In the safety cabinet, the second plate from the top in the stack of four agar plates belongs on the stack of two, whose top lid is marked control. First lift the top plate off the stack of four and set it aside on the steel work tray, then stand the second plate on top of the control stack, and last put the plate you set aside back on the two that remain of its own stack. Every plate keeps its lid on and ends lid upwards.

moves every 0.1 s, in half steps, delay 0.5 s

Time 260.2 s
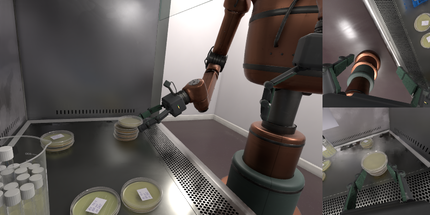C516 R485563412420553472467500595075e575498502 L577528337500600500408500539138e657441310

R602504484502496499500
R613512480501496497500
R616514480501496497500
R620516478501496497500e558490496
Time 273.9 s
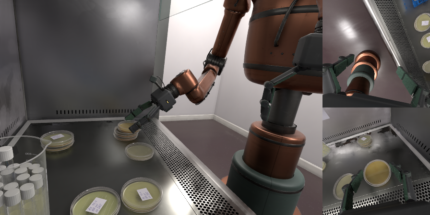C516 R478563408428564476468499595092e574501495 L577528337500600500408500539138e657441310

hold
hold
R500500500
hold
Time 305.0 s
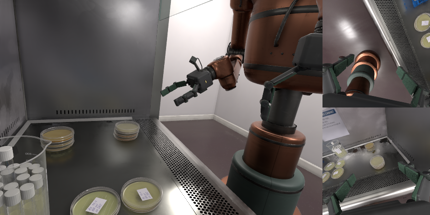C516 R509538419420553472468500595138e605485511 L577528337500600500408500539138e657441310

hold
hold
hold
hold
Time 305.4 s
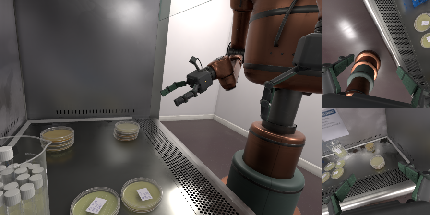C516 R509538419420553472468500595138e605485511 L577528337500600500408500539138e657441310

done
